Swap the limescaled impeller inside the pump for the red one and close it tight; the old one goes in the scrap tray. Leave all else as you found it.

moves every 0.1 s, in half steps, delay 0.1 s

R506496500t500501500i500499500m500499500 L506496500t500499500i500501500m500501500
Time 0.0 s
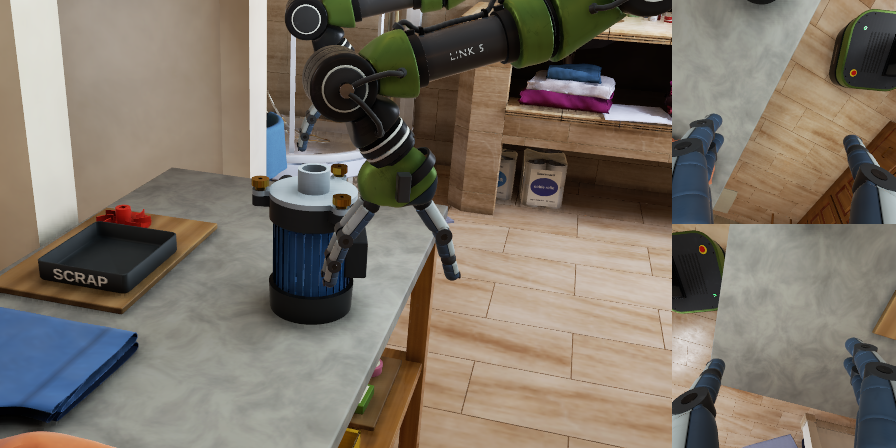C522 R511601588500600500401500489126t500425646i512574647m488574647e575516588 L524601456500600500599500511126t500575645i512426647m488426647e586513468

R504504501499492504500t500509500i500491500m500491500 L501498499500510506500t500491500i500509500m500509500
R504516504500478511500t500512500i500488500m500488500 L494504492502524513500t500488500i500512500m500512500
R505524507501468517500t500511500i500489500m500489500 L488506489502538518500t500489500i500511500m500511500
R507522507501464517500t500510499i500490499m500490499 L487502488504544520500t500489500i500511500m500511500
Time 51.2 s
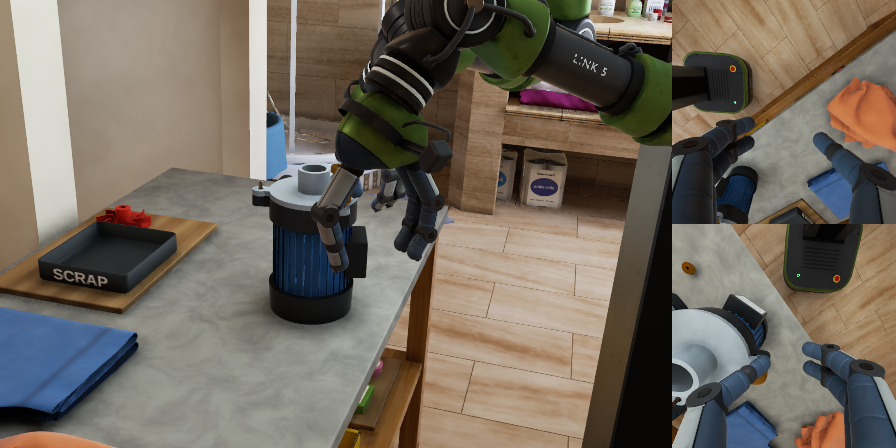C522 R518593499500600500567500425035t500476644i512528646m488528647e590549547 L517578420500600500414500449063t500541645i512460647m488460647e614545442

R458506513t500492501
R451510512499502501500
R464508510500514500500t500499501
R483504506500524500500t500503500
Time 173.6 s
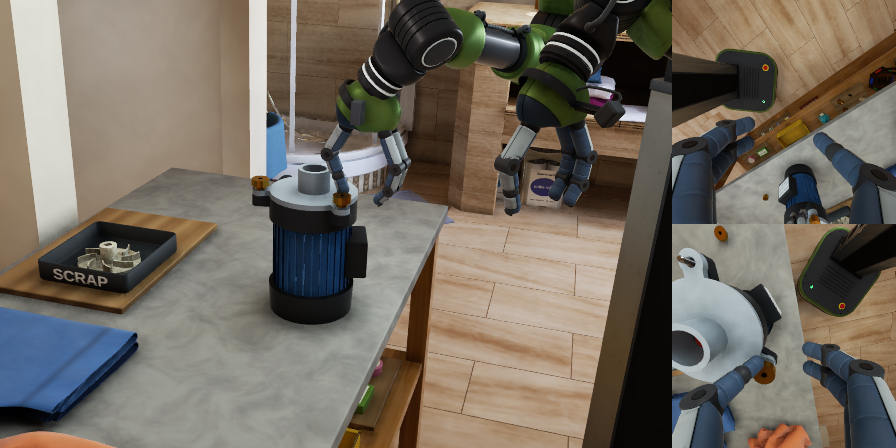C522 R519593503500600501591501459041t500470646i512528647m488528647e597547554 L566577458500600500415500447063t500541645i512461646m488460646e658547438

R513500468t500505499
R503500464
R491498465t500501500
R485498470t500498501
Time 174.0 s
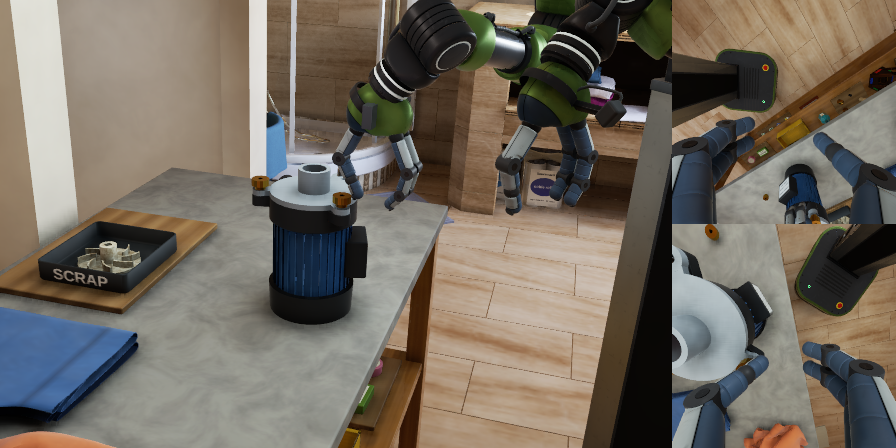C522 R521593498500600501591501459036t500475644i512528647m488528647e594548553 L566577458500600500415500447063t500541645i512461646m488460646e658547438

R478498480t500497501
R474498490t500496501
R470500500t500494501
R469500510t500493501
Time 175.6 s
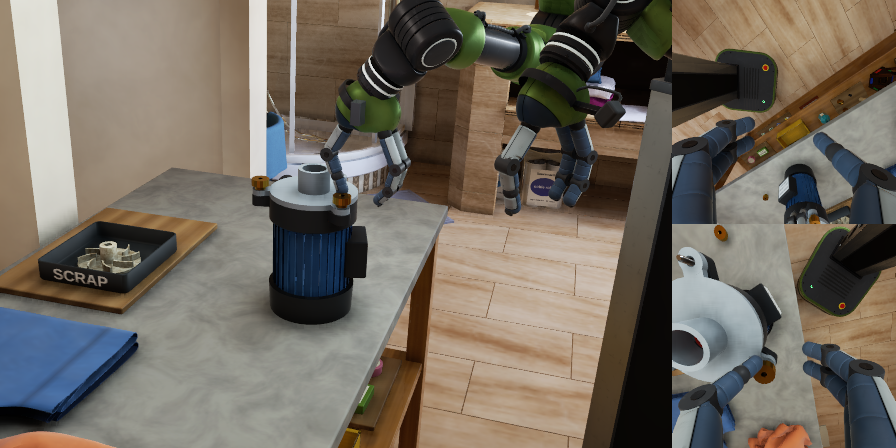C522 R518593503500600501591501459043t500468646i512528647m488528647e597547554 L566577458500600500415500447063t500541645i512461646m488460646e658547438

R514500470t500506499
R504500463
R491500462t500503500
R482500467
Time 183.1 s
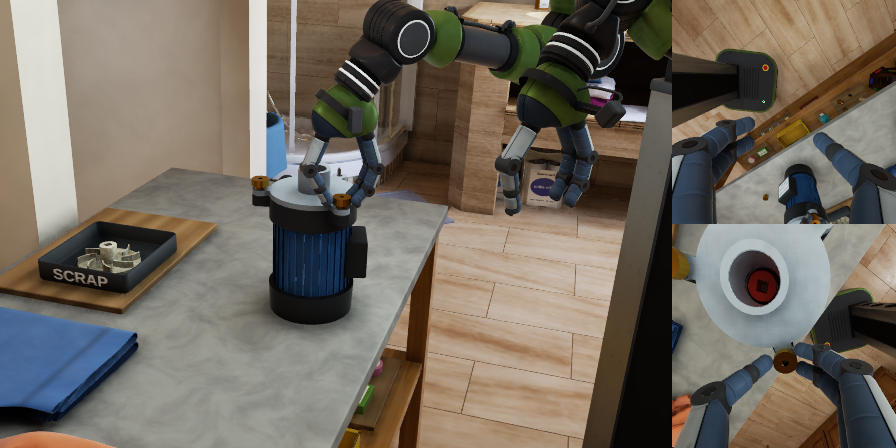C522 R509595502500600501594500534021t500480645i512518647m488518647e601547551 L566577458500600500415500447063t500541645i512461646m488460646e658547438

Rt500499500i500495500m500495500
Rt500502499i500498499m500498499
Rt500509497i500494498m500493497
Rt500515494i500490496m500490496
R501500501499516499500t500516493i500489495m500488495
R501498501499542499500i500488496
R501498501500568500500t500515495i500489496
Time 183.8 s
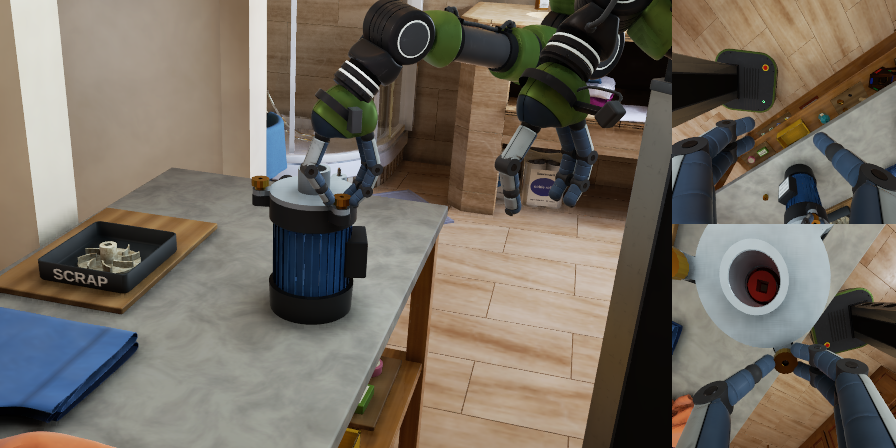C522 R509595502500600500595500530016t500482644i512515646m488516646e600547551 L566577458500600500415500447063t500541645i512461646m488460646e658547438

R501498501501582501500m500488496
R503498503501588501500
R503498503501588501500
R503498503500588500500
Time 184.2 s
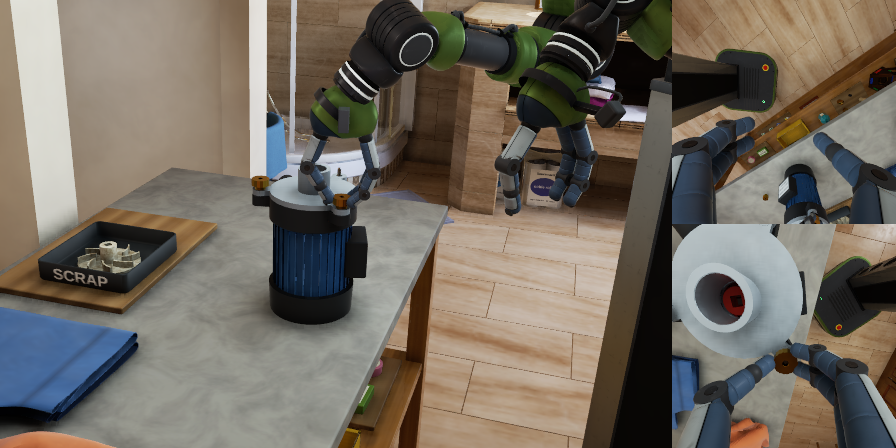C522 R509595502500600500599500485016t500482645i512515646m488516647e595548550 L566577458500600500415500447063t500541645i512461646m488460646e658547438

R503498503500588500500
R503498503500588500500
R503498503501588501500
R503498503501588501500
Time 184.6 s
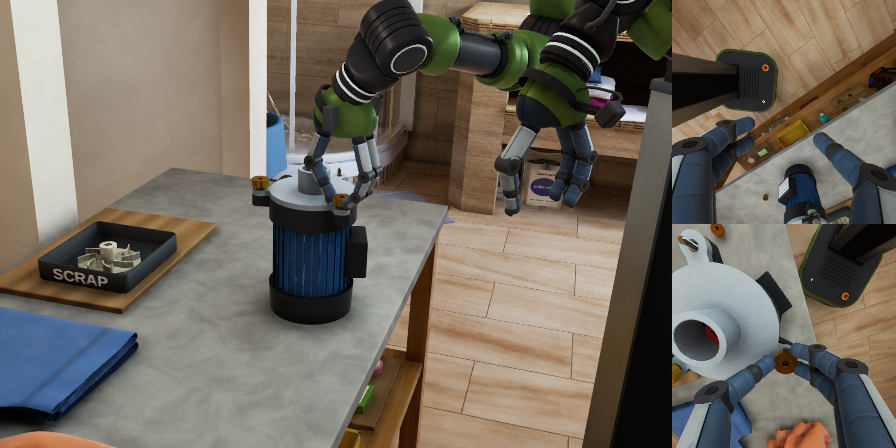C522 R510595502500600500579500438016t500483645i512515646m488516647e589549545 L566577458500600500415500447063t500541645i512461646m488460646e658547438

R503498503500588500500
R502498504500574500500t500512496i500491497m500488496
R500498503501546499500t500510496i500492497m500489496
Rt500511495i500490496m500487495
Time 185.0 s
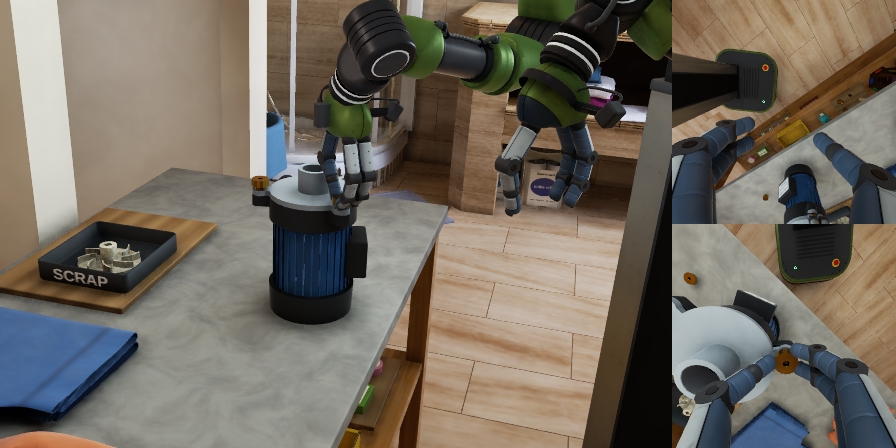C522 R510595502500600500542500409016t500483645i512516646m488517647e583549541 L566577458500600500415500447063t500541645i512461646m488460646e658547438

Rt500513495i500489496m500486494
Rm500485494
Rt500513495i500489496
Rt500510496i500492497m500488496
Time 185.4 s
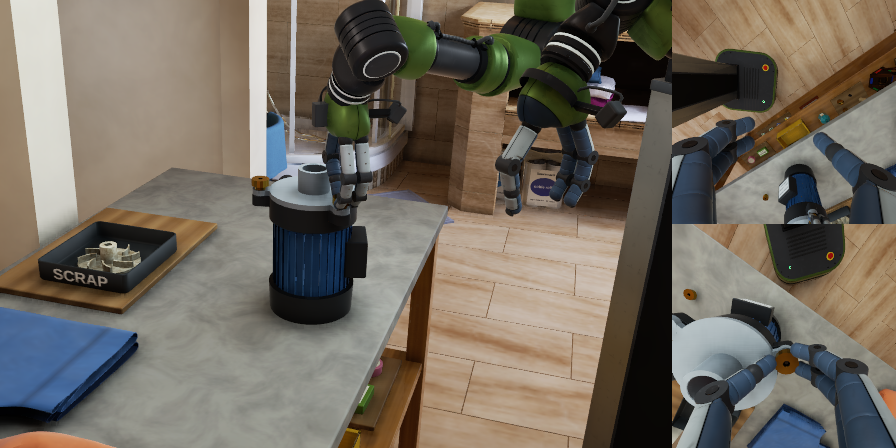C522 R510595502501600501537500407018t500483645i512517647m488519647e582549540 L566577458500600500415500447063t500541645i512461646m488460646e658547438

Rt500503499i500497499m500496499
Rt500499500i500501500m500501500
Rt500498500i500502500m500502500
Rt500497500i500503500m500503500
Rt500496500i500504500m500503500
Rt500488500i500513499m500511499
Rt500489501i500512500
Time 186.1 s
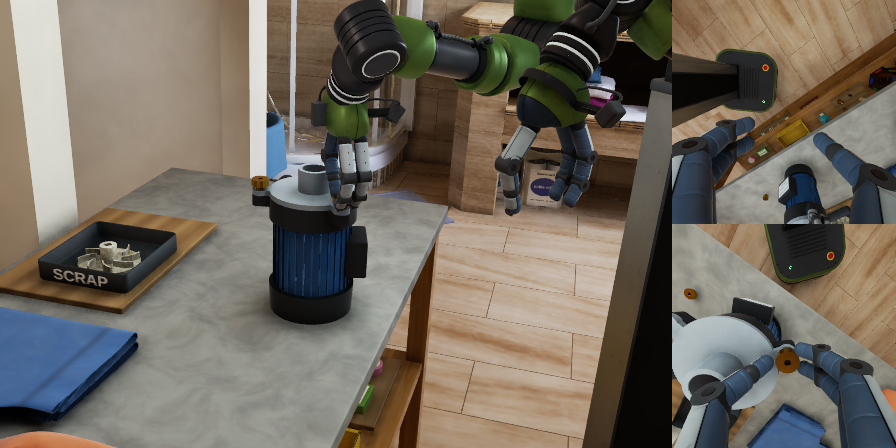C522 R510595503501600501538500407029t500477645i512522647m488524647e582549540 L566577458500600500415500447063t500541645i512461646m488460646e658547438

Ri500508500m500507500
hold
R504496501499498501500
R504476501500484500500t500499500
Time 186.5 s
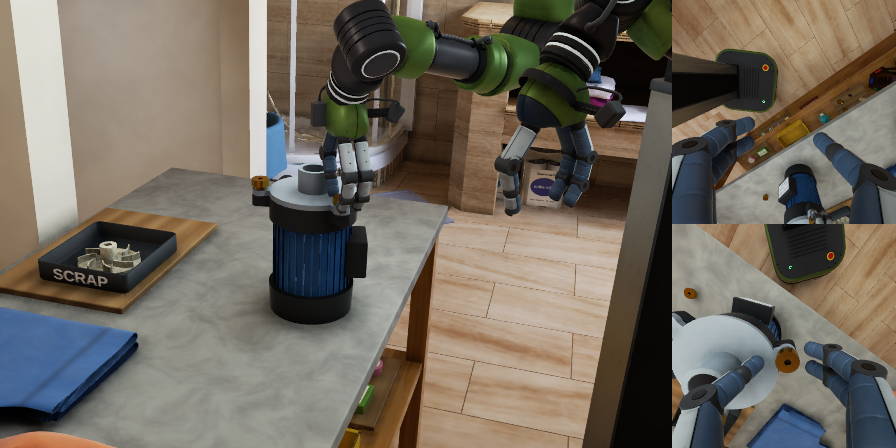C522 R510595502500600500538500407044t500469646i512530646m488531647e583549540 L566577458500600500415500447063t500541645i512461646m488460646e658547438

R503452506500470500500
R503424527500462500500
R502410557500466500500
R503424598500478500500
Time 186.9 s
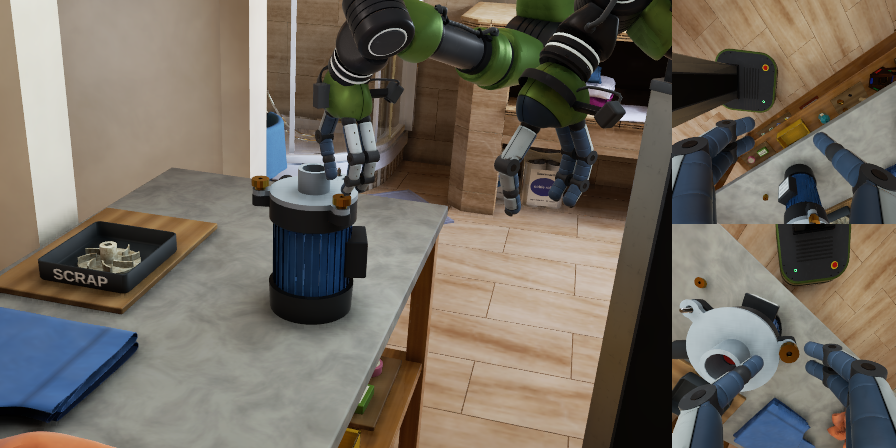C522 R510585506501600500554500416045t500469646i512530646m488531647e585549542 L566577458500600500415500447063t500541645i512461646m488460646e658547438

R504450629
R505478648501502501500
R505492654501508501500
R507504655501510501500
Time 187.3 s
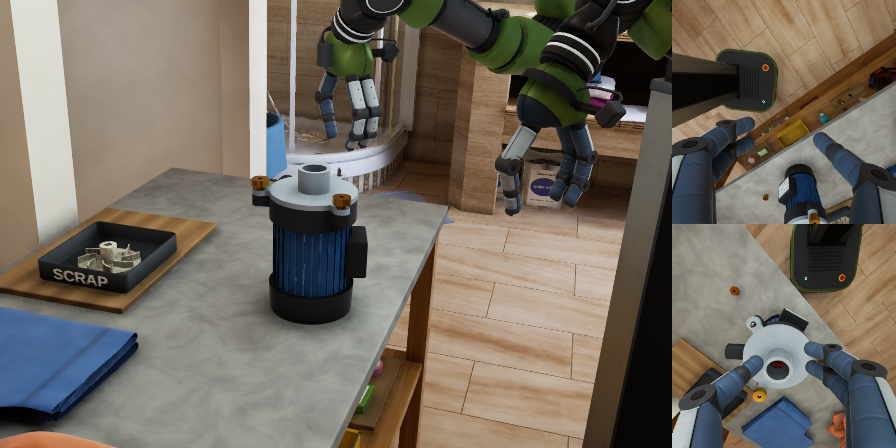C522 R510578528501600500556499417045t500469646i512530646m488531647e596548546 L566577458500600500415500447063t500541645i512461646m488460646e658547438

R507516653
R505544643501500501500
R504574626501492501500
R504608596501480501500
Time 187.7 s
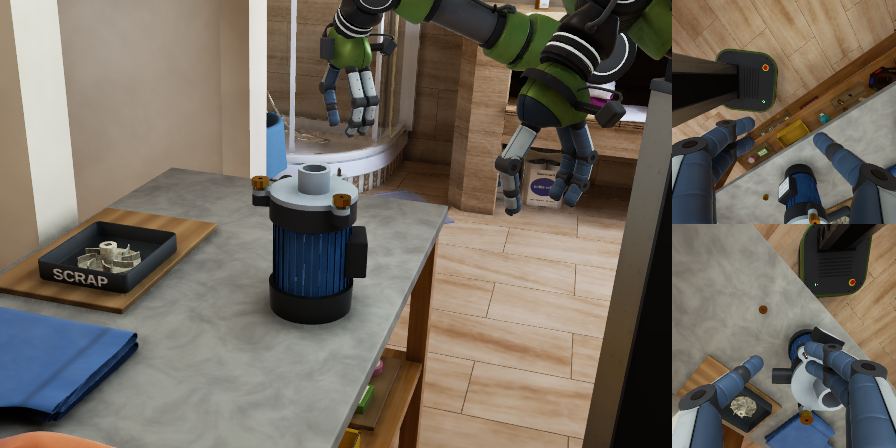C522 R511584553501600499555499417045t500469646i512530646m488531647e604547541 L566577458500600500415500447063t500541645i512461646m488460646e658547438

R503632568501472501500
R503648544501464501500
R503654530500462503500
R504656522500460503500
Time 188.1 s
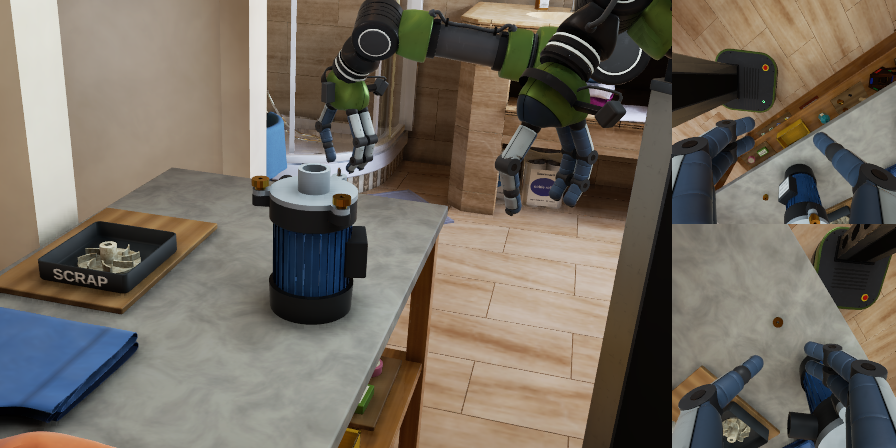C522 R511607562501600500570499428045t500469646i512530646m488531647e608546536 L566577458500600500415500447063t500541645i512461646m488460646e658547438

R504656520500462503500
R504642517500466503500
R502620513500474503500
R502578507500484503500
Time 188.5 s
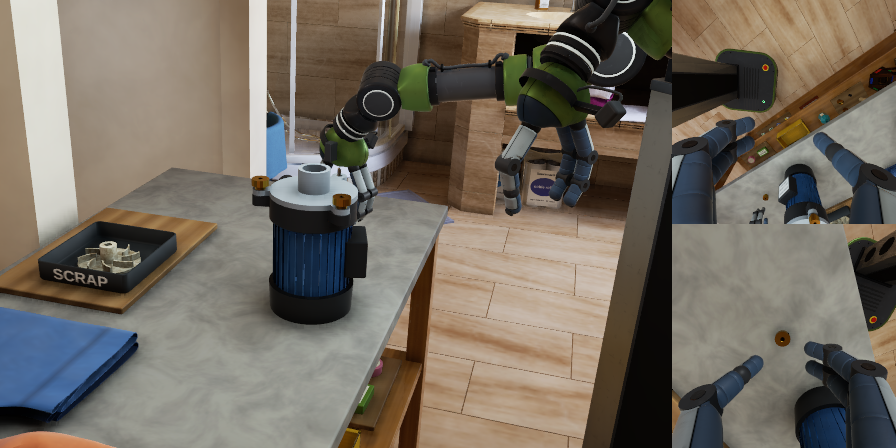C522 R511631565501600500583499444045t500469646i512530646m488531647e604547534 L566577458500600500415500447063t500541645i512461646m488460646e658547438

R503540503
hold
hold
hold
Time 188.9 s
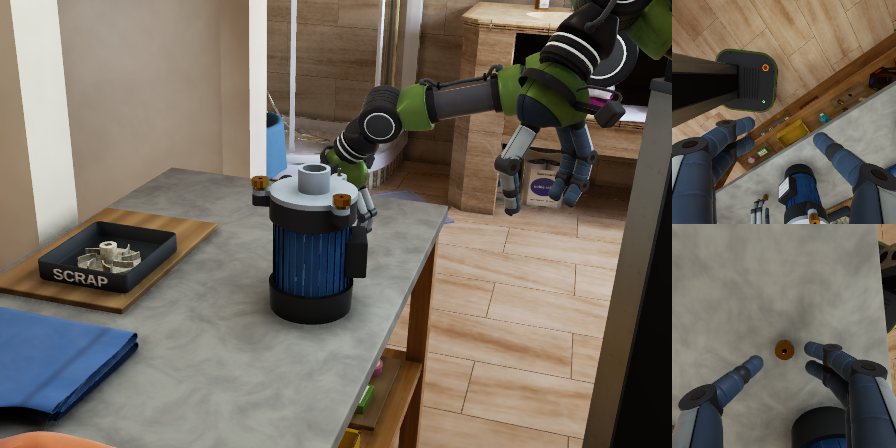C522 R512636566500600500584500447045t500469646i512530646m488531647e603547534 L566577458500600500415500447063t500541645i512461646m488460646e658547438

hold
hold
R500500500
R499500499
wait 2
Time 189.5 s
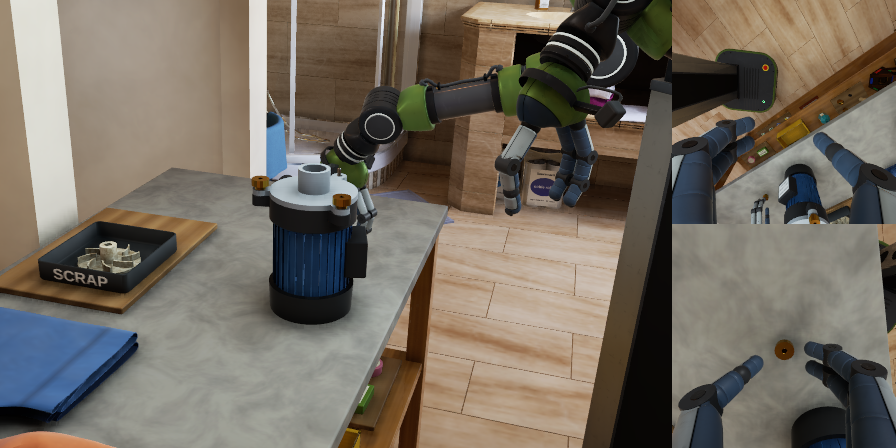C522 R511636566500600500584500446045t500469646i512530646m488531647e603547534 L566577458500600500415500447063t500541645i512461646m488460646e658547438

R500500500
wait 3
R501518501t500505500i500495500m500494500
R500536503
R500544503t500505500m500494500
